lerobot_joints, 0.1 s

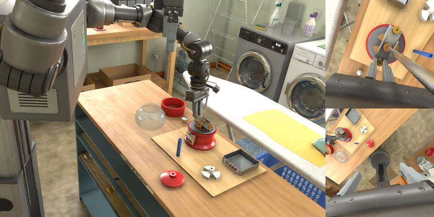R joints 161 9 -124 114 -40 56 -161, 379 -77 579, 0 0 -100, 0 -100 0, 110. L joints 83 37 -108 80 -60 -1 86, 584 310 132, 8 -9 -99, -74 -67 0, 16. Torso joints 869. Base. Camera 283 -896 828, 11 87 -49, 99 -7 8
{"right_j1.pos": 160.6, "right_j2.pos": 9.0, "right_j3.pos": -123.8, "right_j4.pos": 113.6, "right_j5.pos": -39.7, "right_j6.pos": 56.0, "right_j7.pos": -160.6, "right_grip.pos": 100, "left_j1.pos": 83.1, "left_j2.pos": 36.9, "left_j3.pos": -108.0, "left_j4.pos": 80.1, "left_j5.pos": -60.4, "left_j6.pos": -1.3, "left_j7.pos": 85.9, "left_grip.pos": 15, "t1.pos": 869.1, "forward.pos": 0.0, "left.pos": 0.0, "turn_left.pos": 0.0}

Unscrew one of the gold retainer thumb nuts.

{"right_j1.pos": 160.6, "right_j2.pos": 8.9, "right_j3.pos": -123.7, "right_j4.pos": 113.7, "right_j5.pos": -39.7, "right_j6.pos": 56.0, "right_j7.pos": -160.4, "right_grip.pos": 100, "left_j1.pos": 80.6, "left_j2.pos": 37.3, "left_j3.pos": -103.0, "left_j4.pos": 81.8, "left_j5.pos": -64.0, "left_j6.pos": -7.5, "left_j7.pos": 112.3, "left_grip.pos": 11, "t1.pos": 869.4, "forward.pos": -0.1, "left.pos": 0.0, "turn_left.pos": 0.0}
